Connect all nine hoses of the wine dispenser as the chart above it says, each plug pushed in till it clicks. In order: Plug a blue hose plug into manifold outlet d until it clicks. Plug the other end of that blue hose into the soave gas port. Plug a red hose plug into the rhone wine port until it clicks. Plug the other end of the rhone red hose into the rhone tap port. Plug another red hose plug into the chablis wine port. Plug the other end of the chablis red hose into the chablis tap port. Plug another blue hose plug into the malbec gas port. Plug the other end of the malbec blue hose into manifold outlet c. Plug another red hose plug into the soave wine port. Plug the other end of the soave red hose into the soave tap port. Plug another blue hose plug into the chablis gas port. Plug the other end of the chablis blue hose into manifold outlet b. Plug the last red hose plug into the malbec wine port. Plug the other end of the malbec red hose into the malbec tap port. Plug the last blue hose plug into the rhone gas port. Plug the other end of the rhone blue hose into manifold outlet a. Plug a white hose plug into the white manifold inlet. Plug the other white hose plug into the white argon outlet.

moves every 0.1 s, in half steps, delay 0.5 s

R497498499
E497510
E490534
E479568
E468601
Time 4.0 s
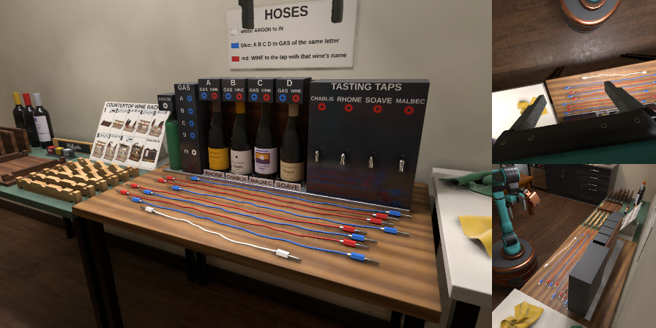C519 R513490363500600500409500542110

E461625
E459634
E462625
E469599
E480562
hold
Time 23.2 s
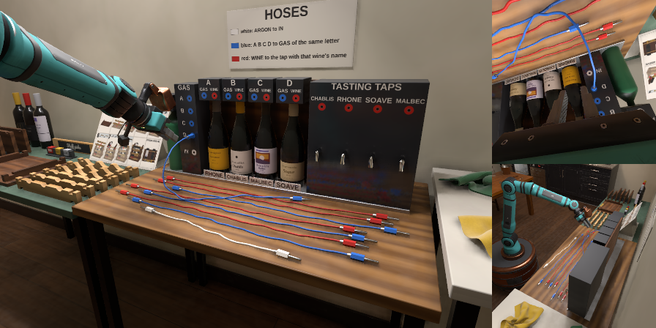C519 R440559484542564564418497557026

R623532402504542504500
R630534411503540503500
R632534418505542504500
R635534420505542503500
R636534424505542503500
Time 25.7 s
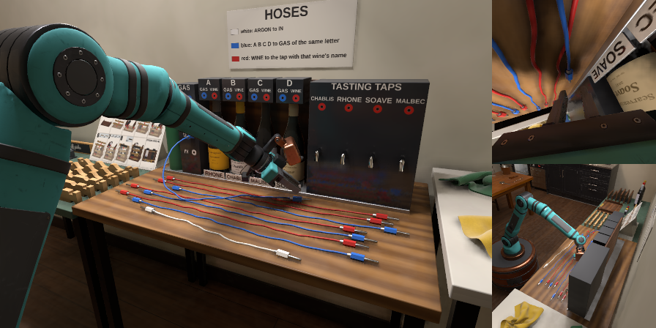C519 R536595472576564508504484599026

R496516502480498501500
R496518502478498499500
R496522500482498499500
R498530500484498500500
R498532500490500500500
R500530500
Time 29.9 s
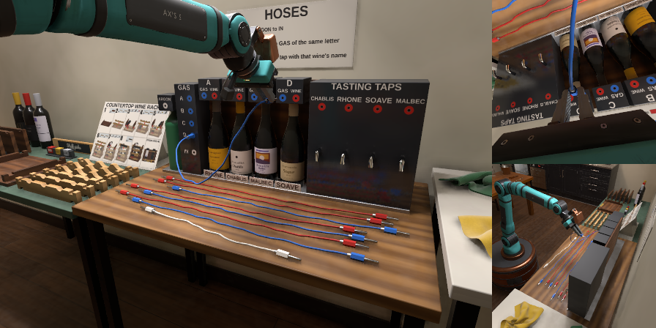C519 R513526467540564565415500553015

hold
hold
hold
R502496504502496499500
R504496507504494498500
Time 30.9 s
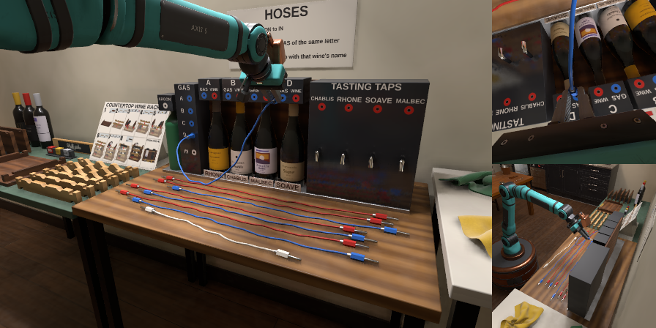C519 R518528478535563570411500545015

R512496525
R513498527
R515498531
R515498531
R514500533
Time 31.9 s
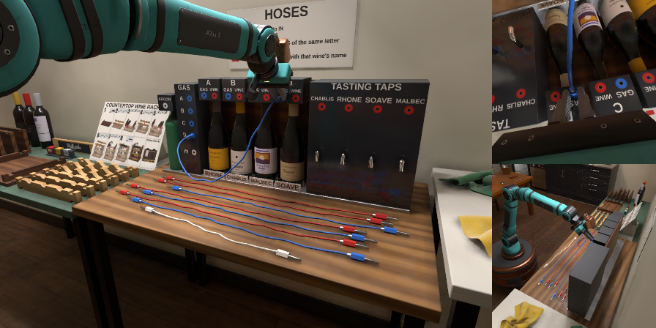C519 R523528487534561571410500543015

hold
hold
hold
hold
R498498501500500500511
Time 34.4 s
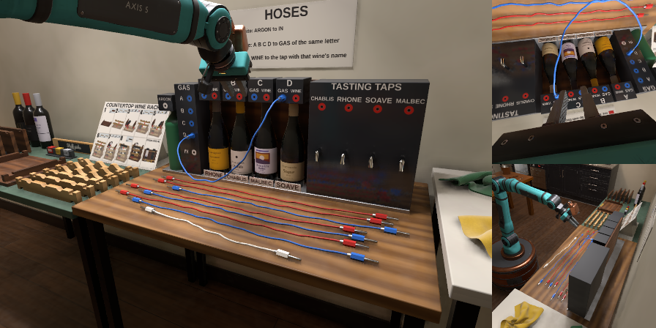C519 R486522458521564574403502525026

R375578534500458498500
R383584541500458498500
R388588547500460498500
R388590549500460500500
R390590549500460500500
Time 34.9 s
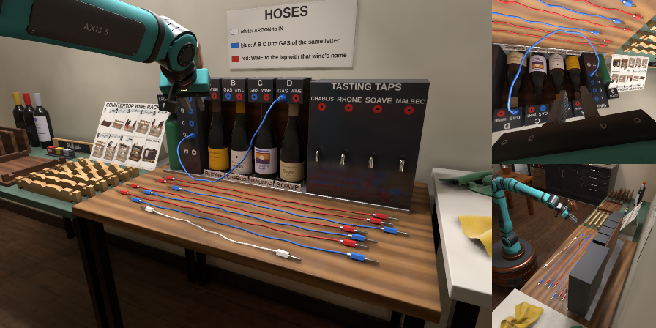C519 R461531459502564577400503500026

R391590548500460500500
R390590549503460499500
R392590549503460499500
R392590551503460499500
R399590554500460500500
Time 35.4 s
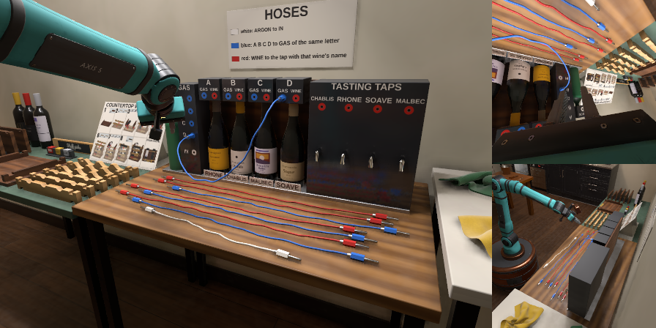C519 R435550468480565574405505470026

R417590568500460500500
R443588584500460500500
R483580601502462501500
R517572612502466501500
R542562614501470501500
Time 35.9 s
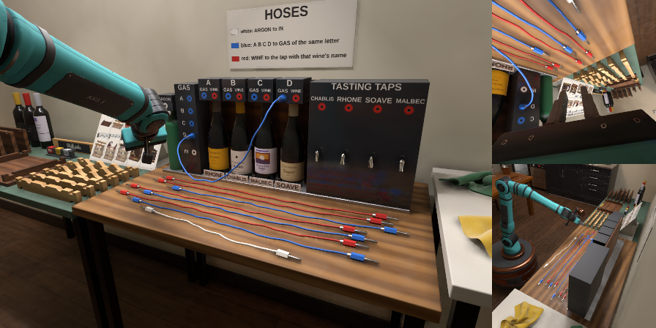C519 R416567477464564567415507448026

R553554613501472501500
R556550609501474501500
R552546602500476500500
R545538584500482500500
R536526563500486500500
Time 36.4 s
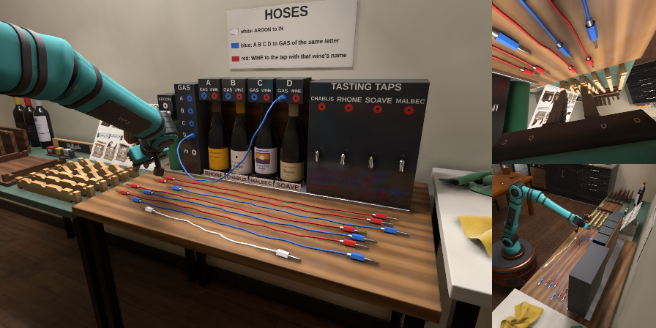C519 R409585498447565555433507426026

R523514540
R514506524503494501500
R509504513
R504500507500498500500
R503498501
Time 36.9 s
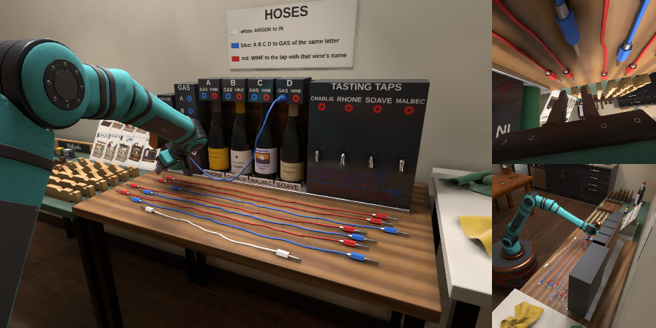C519 R419594516439565546444506417026

hold
hold
hold
hold
hold
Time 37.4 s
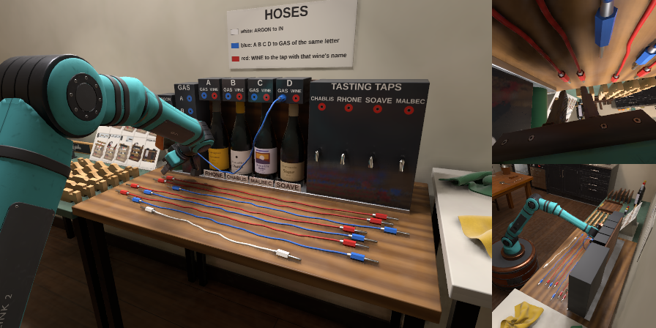C519 R421596521438564545447507415026

hold
R505508511
R509520522
R510534524
R507536519
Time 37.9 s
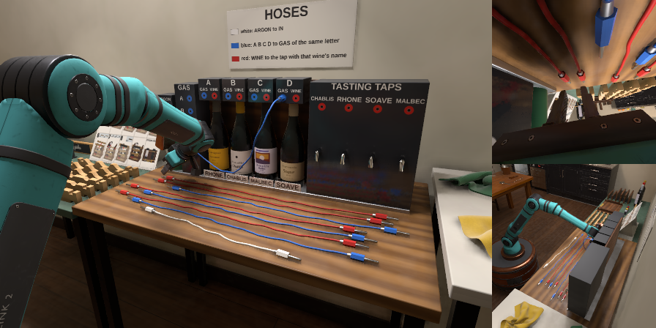C519 R421596521438564544447507415026

R504530510501502502500
R502526503
R502518499
hold
hold
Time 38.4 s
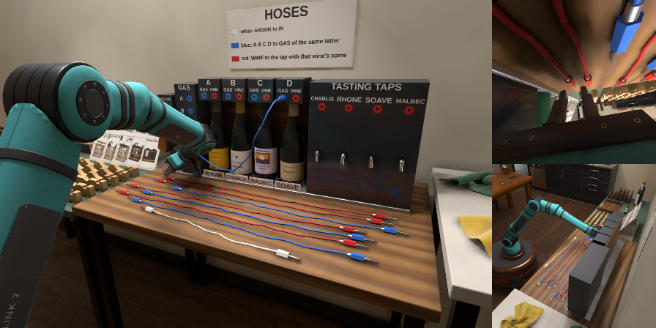C519 R422600524437564544447507415026

hold
R501498497500498500475
hold
hold
hold
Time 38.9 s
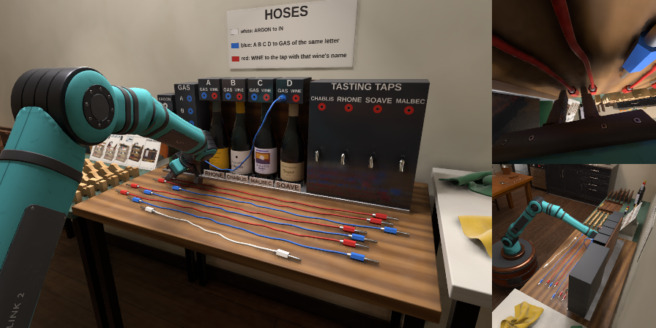C519 R423604525437564545446507416025

R501492497
R495470489499502498500
R489444474
R476418451498508501500
R467406429495512503500
R458404413493518504500
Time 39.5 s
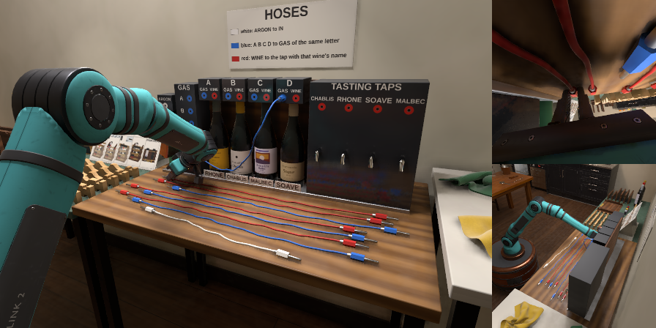C519 R423604525437564545447507415015

R451404403492520506500
R449408398490522507500
R450408398490524507500
R451410395491524508500
R452410399491526508500
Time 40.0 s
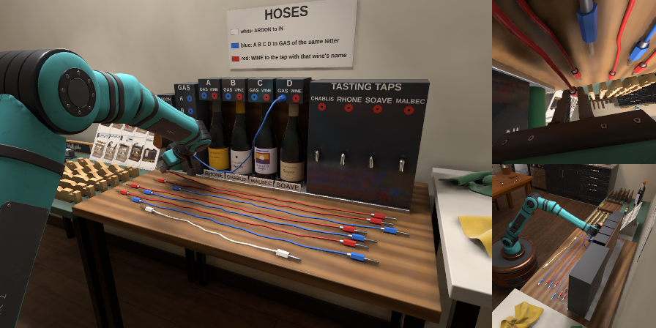C519 R418590516439564547442504419015

R456414412491530511500
R466420438489536514500
R483438480488540516500
R499458520489544517500
R511476550490544517500
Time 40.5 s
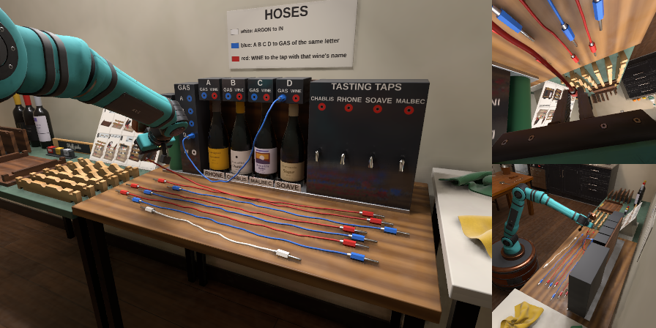C519 R408572496444564553429496430015

R518482564492546516500
R522482567493546517500
R523484568494546517500
R523484567496546520500
R522484568498546520500
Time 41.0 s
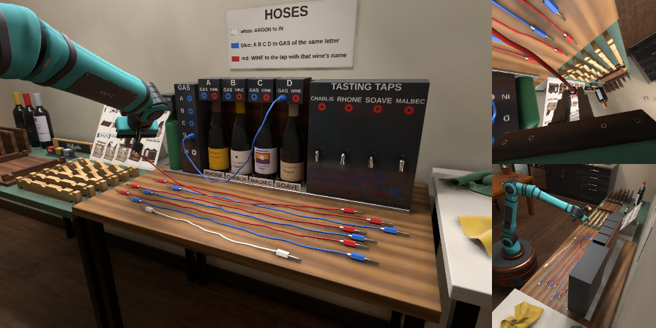C519 R404561491452564561415484449015

R522484568499546520500
R524484566499546518500
R534478552502546520500
R546468533503544522500
R568454495504538524500
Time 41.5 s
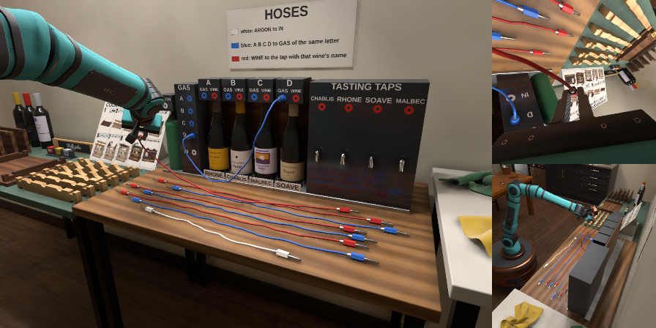C519 R408559505465562570407471479015

R587442460504532526500
R603434433505526528500
R607432424507524527500
R608432421508522527500
R608432425508522527500
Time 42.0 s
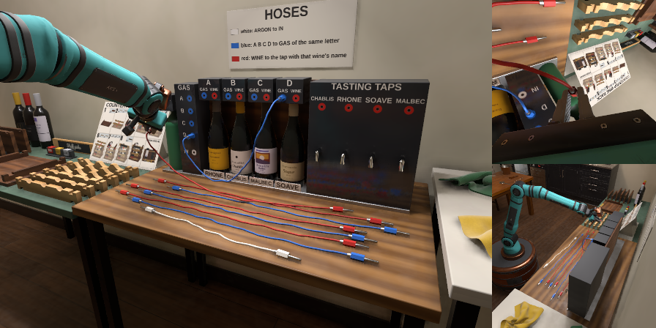C519 R415555516480558579410457509015

R612432437509522527500
R615434457510522526500
R611440493510522524500
R604450522509520520500
R585462541508516514500
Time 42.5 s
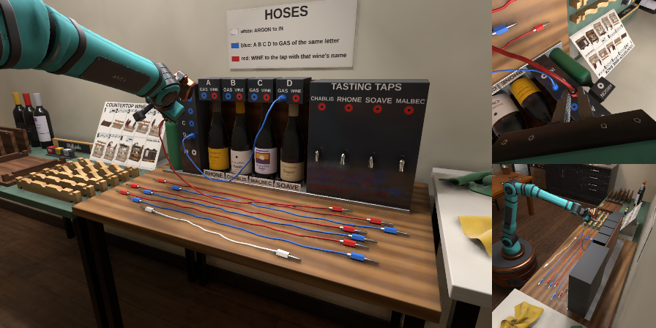C519 R435543504484551584423440522015

R562474543508510509500
R539482533507506506500
R523488520504504505500
R511492510
hold
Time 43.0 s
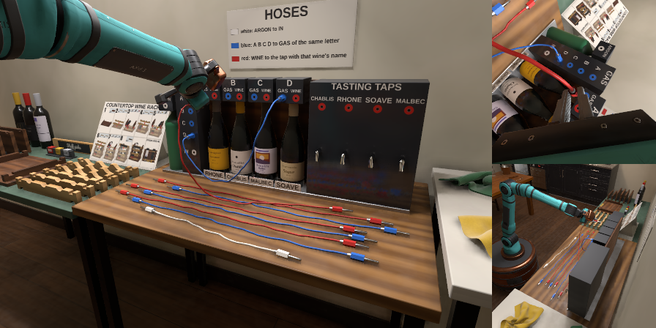C519 R457531500489543589438427528015

hold
hold
hold
R501498502502504499500
R502496508502508499500
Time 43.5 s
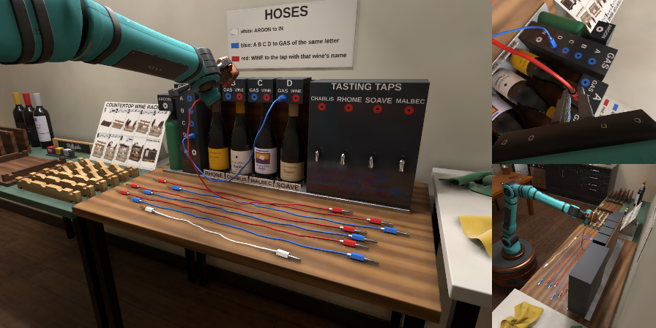C519 R464529505491540591442423528015

R504496513502508499500
R505496520502508499500
R509498522
R511498526500504500500
R514496527
R516496526
R516498525
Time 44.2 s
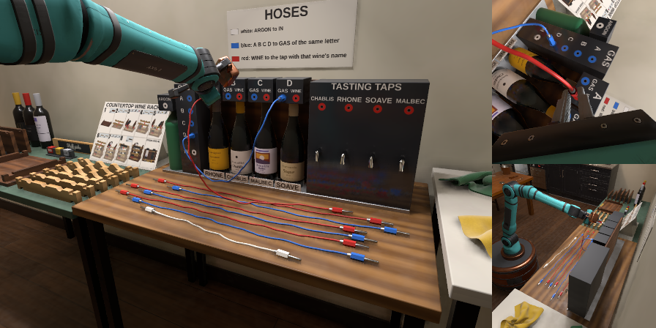C519 R464528507494540592443423529015

R516498530
R517498532
R517498532
R512500526
R503500510
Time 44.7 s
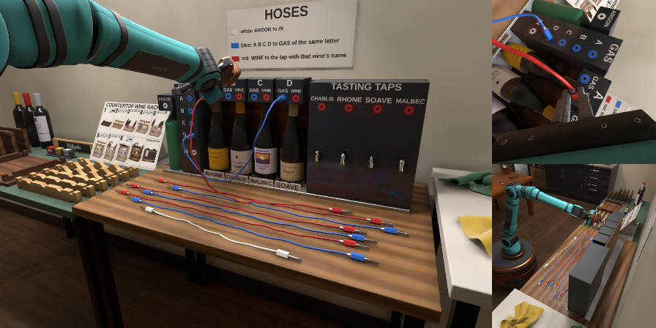C519 R467528512495540591444423531015

R500498500
hold
hold
hold
hold
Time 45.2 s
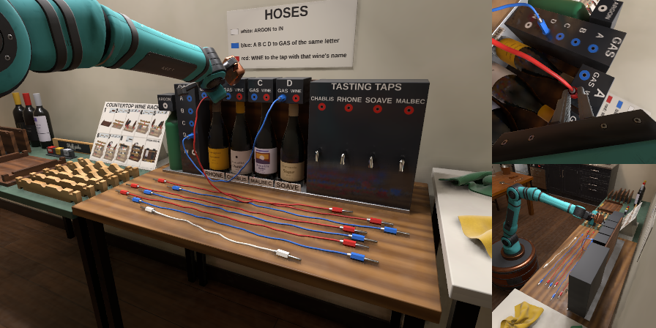C519 R469528516495540591443423531015

hold
hold
R500498500
R499498498500500500516
hold
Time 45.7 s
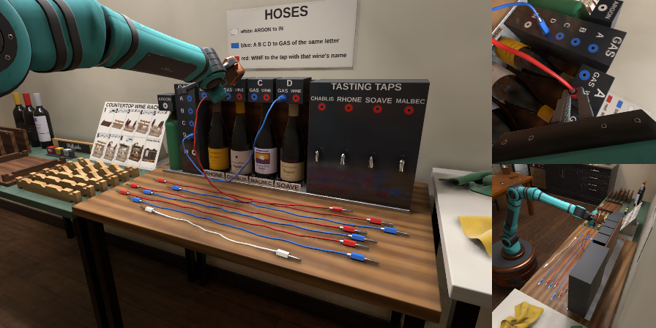C519 R469528516495540592444423530014

hold
hold
R496494493501502497500
R488490477496500493500
R478482455492498486500
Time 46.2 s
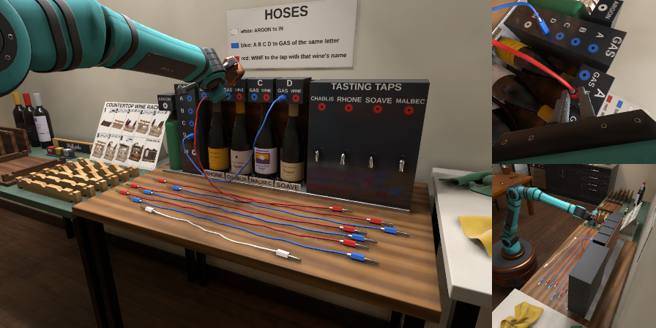C519 R469528516495540592444423530028

R461468423485496476500
R451460397481496469500
R452460376479498464500
R464464363478502462500
R487478355478508466500
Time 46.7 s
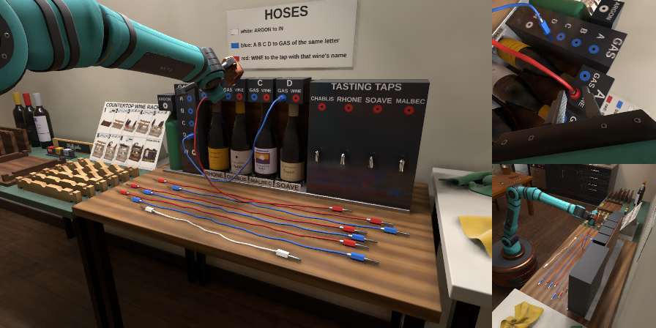C519 R468528515496541591442425531030

R512490351480514470500
R538506352483518477500
R557516354486522480500
R570528361488524484500
R579538368487526484500
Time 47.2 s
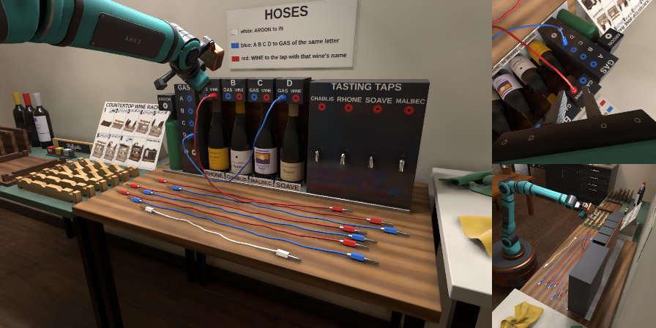C519 R460521493505552585427444539030

R587550376485526486500
R595560387485528486500
R601570399486528486500
R606580411485528486500
R609586423485526487500
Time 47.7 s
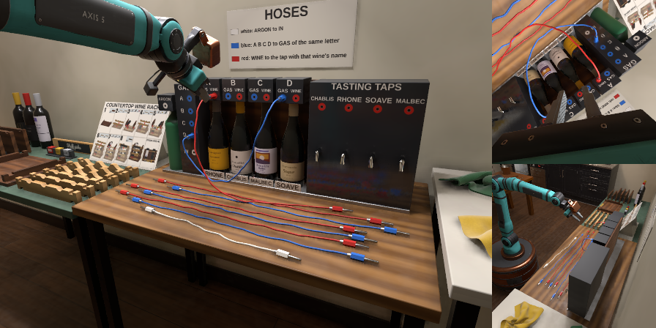C519 R468523464525558578426460553030

R610592429484526487500
R609594435485526489500
R610596437486526488500
R610596437485526490500
R611596438484526491500
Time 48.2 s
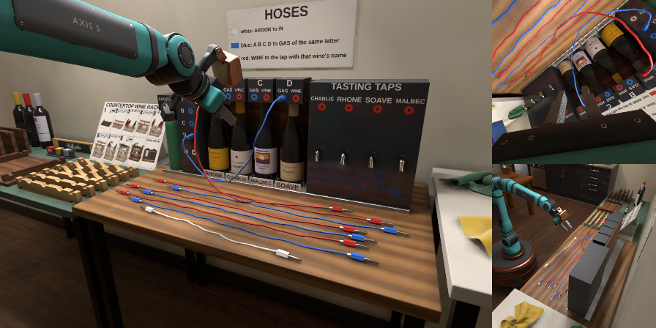C519 R487537443544561566434472569030

R612596441484526491500
R613596447485526490500
R616598467485526491500
R616596489486526492500
R613592521489526495500
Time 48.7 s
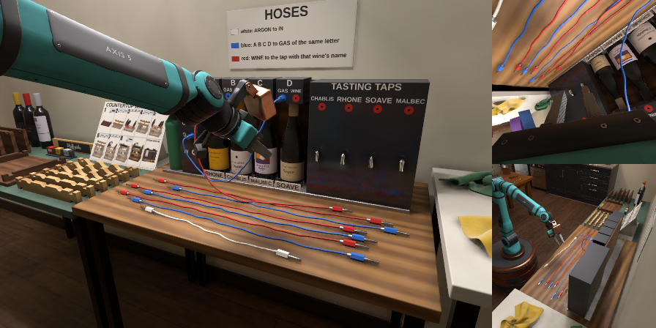C519 R509556430558563551445485582030

R608586548491526496500
R600576577494522498500
R590566595496520499500
R581556602498518499500
R573550601501516498500
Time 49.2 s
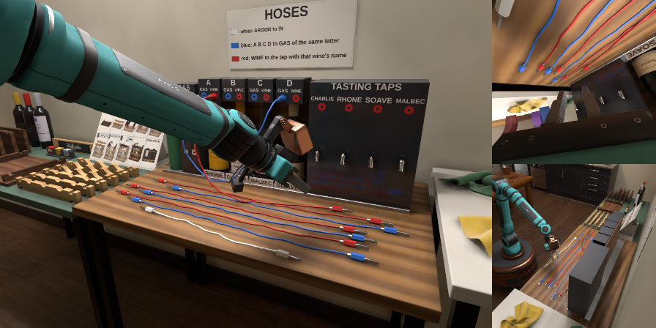C519 R532575423569564533459496591030

R560540586501514498500
R545530566
R528518544500506498500
R517510526
R509504514502502500500
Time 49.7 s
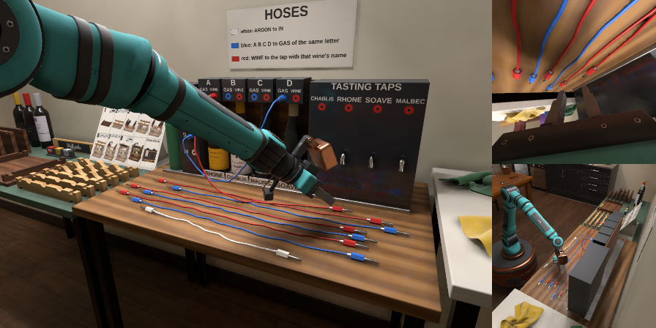C519 R551590439574565520473500596030

hold
hold
hold
hold
hold
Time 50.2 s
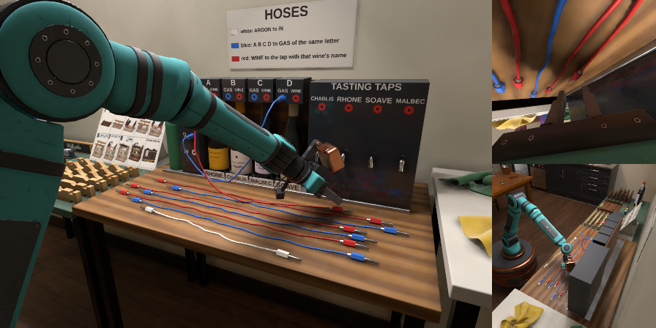C519 R560596451575564516479500598030

R496496499
hold
R496496501
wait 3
R498498500502508498496
R500498502506514499500
R502500502510522500500
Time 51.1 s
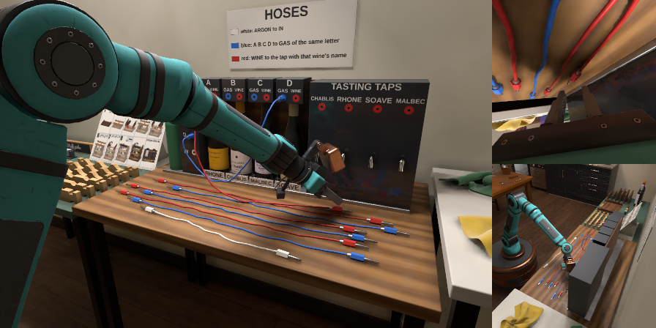C519 R560596451575564516479499598030

R503498505512526502500
R503498505514528502500
R504500504514528500500
R504500504514528499500
R504500504514528498500
